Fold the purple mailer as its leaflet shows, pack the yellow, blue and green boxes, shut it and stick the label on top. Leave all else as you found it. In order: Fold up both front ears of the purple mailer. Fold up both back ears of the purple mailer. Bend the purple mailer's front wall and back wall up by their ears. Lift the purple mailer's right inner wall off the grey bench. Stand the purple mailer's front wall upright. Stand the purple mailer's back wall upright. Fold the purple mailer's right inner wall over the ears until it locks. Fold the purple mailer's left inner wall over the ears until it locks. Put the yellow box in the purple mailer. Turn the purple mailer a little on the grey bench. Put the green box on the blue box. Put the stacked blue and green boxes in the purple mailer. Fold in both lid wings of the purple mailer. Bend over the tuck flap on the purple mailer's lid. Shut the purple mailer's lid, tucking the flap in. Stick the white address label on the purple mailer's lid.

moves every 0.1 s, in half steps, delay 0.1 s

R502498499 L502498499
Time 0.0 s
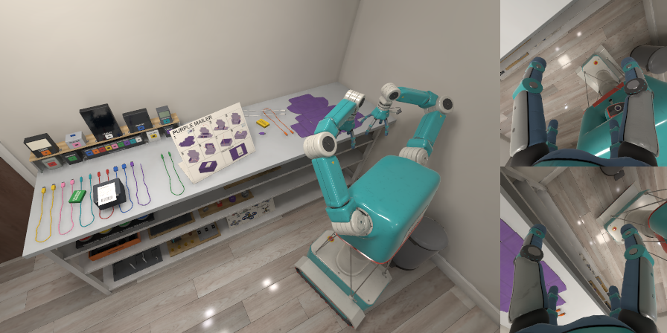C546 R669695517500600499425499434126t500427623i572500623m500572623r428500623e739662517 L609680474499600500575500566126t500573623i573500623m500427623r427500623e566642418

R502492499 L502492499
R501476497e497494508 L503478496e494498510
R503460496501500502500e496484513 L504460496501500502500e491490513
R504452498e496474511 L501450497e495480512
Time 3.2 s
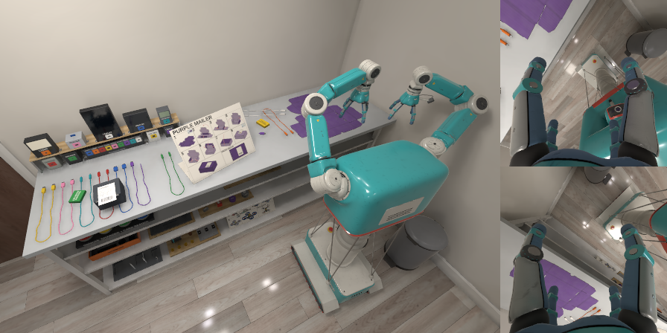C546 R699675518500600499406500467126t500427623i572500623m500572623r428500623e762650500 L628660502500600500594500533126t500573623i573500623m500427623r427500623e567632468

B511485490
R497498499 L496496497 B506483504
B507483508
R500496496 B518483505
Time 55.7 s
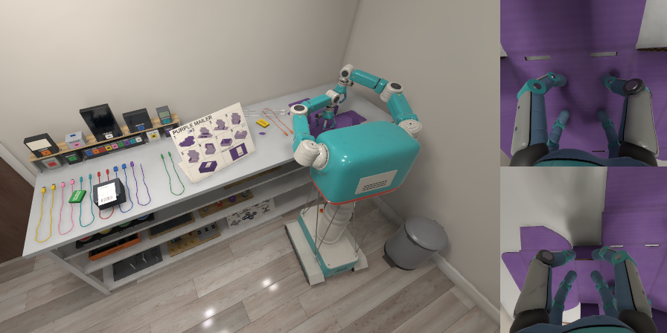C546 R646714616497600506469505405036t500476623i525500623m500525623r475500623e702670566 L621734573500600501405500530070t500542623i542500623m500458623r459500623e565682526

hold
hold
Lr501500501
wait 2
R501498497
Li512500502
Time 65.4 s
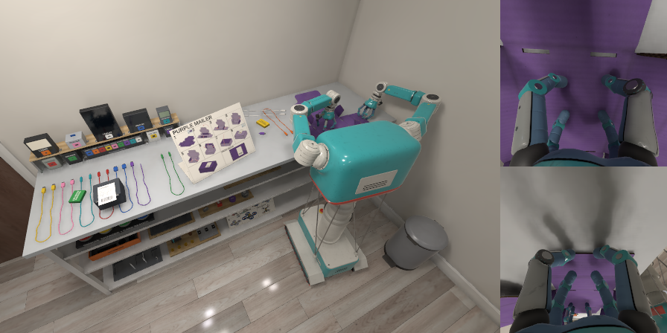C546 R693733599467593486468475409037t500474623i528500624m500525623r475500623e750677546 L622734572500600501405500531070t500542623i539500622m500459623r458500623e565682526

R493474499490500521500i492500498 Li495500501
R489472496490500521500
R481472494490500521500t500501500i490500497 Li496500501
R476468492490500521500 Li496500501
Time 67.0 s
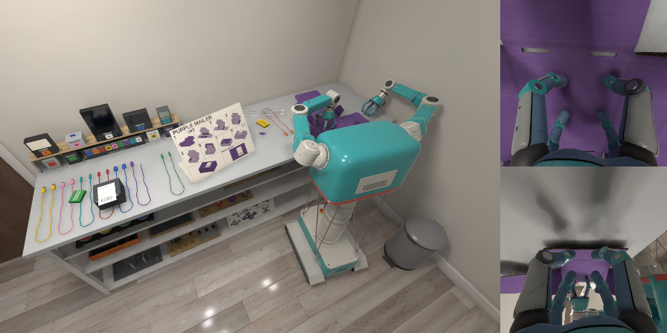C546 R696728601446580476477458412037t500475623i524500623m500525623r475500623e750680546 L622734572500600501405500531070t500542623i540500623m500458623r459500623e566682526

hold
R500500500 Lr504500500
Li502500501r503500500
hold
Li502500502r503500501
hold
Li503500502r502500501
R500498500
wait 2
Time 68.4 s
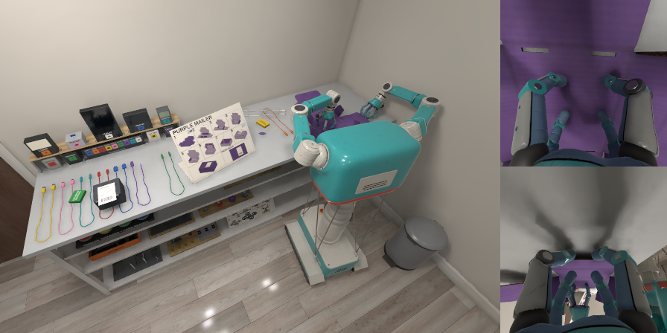C546 R695732600449583478474460412037t500475623i525500623m500525623r475500623e751681545 L622734572500600501405500531070t500542623i540500623m500458623r460500623e566682526

R474500489496500506500 Lr500500501
R471496488496500513500
R461494484493498517500 L501520497i505500502
R469492487493500517500 Lr499500501
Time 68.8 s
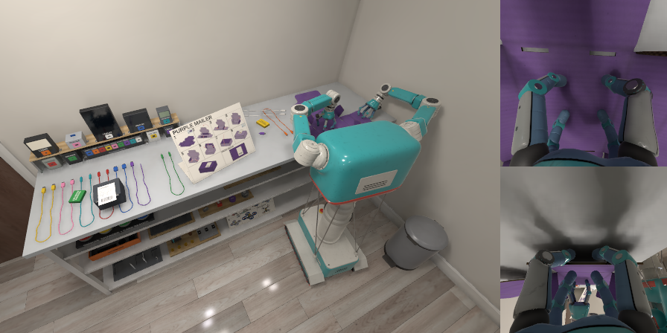C546 R689732597444579476476457413037t500475623i526500623m500525623r475500623e751681545 L622734572500600500405500531070t500542623i541500623m500458623r460500623e566682526

R471490488494500514500
R472488489496500509500 Li506500502r498500501
R478486491
R480480492502500499500
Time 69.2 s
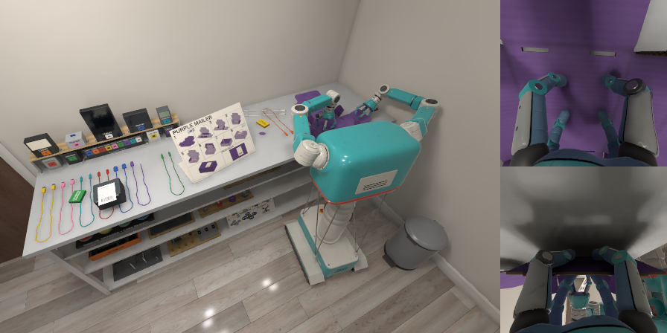C546 R683730595437573473480451415037t500475623i525500623m500525623r475500623e751683545 L622734572500600500405500531070t500542623i541500623m500458624r460500623e566682526

R483472493504500494500 Lm500500499r497500501
R483466493505500488500 Li507500501
R478464491505500484500
R474460489506500481500 Lr496500501
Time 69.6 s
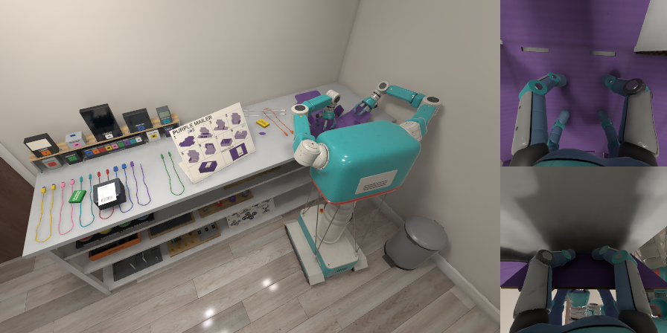C546 R679724593442578475477456413037t500475623i526500623m500525623r475500623e751680546 L622734572500600500405500531070t500542623i541500623m500458623r460500623e566682526

R469458487508500480500
R463458485511500481500
R456462484510500479500i499500500 Lr495500501
R453466481510500479500 Li507500502
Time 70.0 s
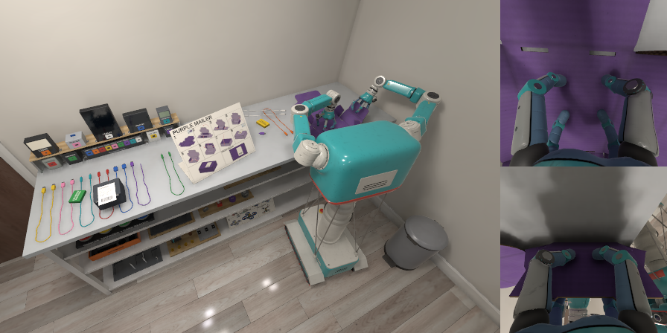C546 R672715590454587481471465411037t500475623i526500623m500525623r475500623e748674548 L622734572500600500405500531070t500542623i541500623m500458623r460500623e566682526

R452470480508500480500i498500500e464474523 Lr494500501
R452474480507500483500e462472522
R458476483506500486500t500501499e465480520
R467472488504500491500 Li508500501r494500501
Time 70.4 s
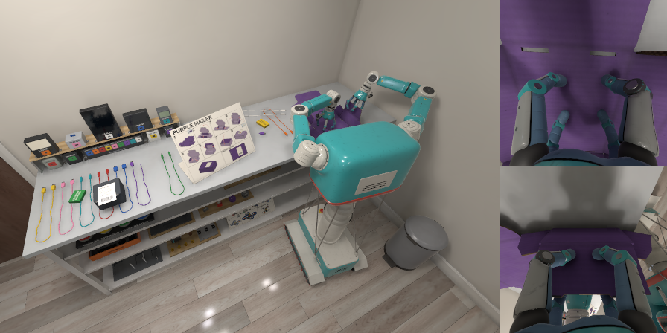C546 R662710585468594486467475409037t500475623i526500624m500525623r475500623e740668553 L622734572500600500405500531070t500542623i541500623m500458623r460500623e566683526

R487462496 Li509500501
R506456504497500504500t500499500 Lr493500501
R530450514495500512500i498500499 Li509500502m500500501r493500502
R548456516495500512500
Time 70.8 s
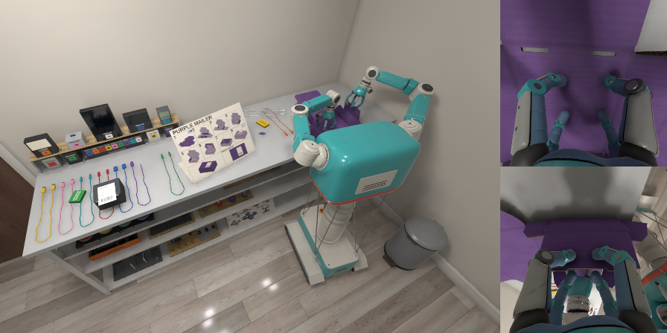C546 R660701585468594486467475409037t500475623i525500623m500525623r475500623e737665554 L622734572500600500405500531070t500542623i541500623m500458623r460500622e566682526

R556476496498500501500
R556496474504500489500i499500500 Lr492500501
R551510463507500483500i501500500 Li510500502
R541514461507500483500 Lr491500501
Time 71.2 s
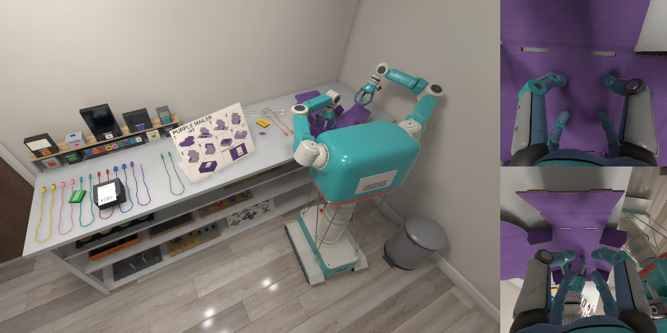C546 R672697582470594487467477409037t500475623i524500623m500525623r475500623e744663548 L622734572500600500405500531070t500542623i541500623m500458623r460500623e566682526

R523508475504500489500
hold
R501500502
Lr490500501
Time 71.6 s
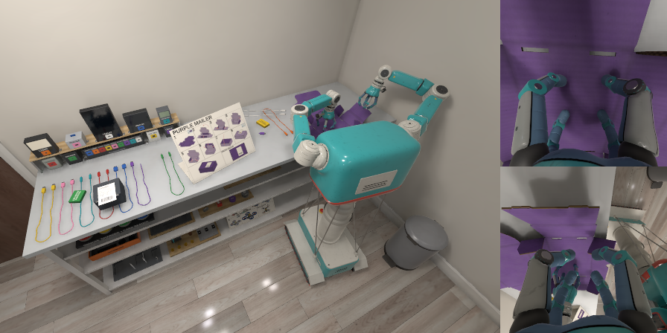C546 R677699578476597490465481408037t500475623i525500623m500525623r475500623e749661544 L622734572500600500405500531070t500542623i541500623m500458623r460500623e566682526

Li511500501
hold
R492504488503500496500t500491500i509500500m500509500r490500500
R478514466508500494500t500482500i518500500m500518500r482500500 Lr489500501
R467524443513500491500t500475500i525500500m500525500r474500500 Li512500501
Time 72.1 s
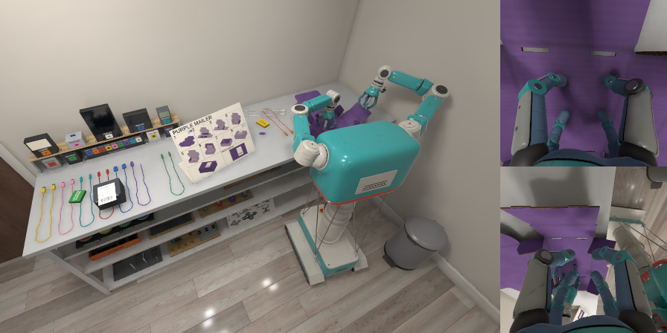C546 R676700577477597490465482408040t500473623i526500623m500526623r474500623e749661544 L622734572500600500405500531070t500542623i541500623m500458623r459500623e566682526

R458532425518502486500t500480500i522500500m500521500r478500500 Li512500501
R450538415520502486500i514500500m500514500r486500500 Li512500501
R448538414520500486500 Li512500501
R456542426518500486500 Li512500502m500499500
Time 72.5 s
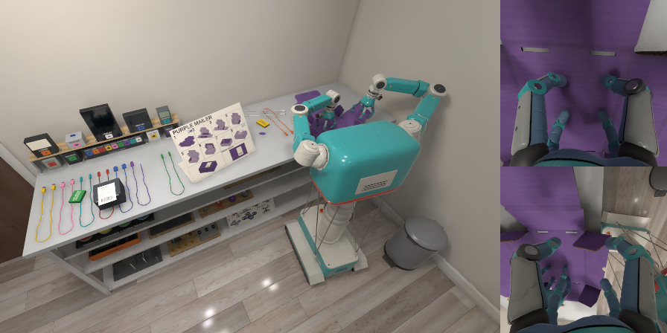C546 R667707562487599503463498407088t500449623i550500623m500550623r450500623e745661547 L622734572500600500405500531070t500542623i541500623m500459623r459500623e566682526

R468550449513502491500e449508537 Li513500502r489500502
R481560471507502496500e466518526
R491566491504500500500e480530517
R496564504
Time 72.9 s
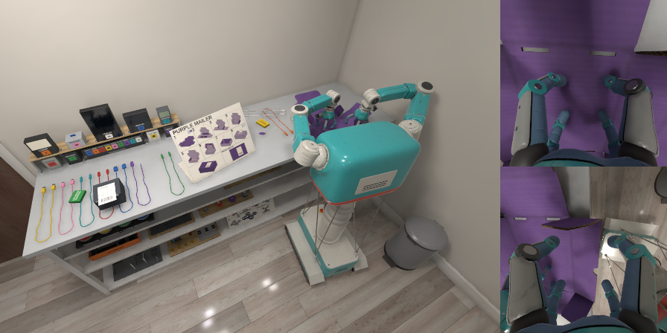C546 R660718550494599514463511408091t500448623i552500623m500552623r448500623e735663555 L622734572500600500405500531070t500542623i541500623m500458623r458500623e566682526

R496558511501500502500
R495538516 Lm500501500r489500501
R493508522 Li514500501
R490484525497500499500
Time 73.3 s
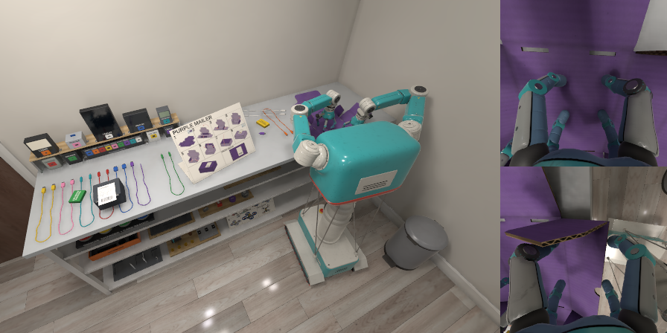C546 R659731552494599515463512408091t500448623i552500623m500552623r448500623e733670557 L622733572500600501405500531071t500542623i541500623m500458623r459500624e566682526

R487470531496500497500
R485468537494500496500
R482472540492500497500i497500500m500497500
R481482543491500496500m500496500 Lr489500500
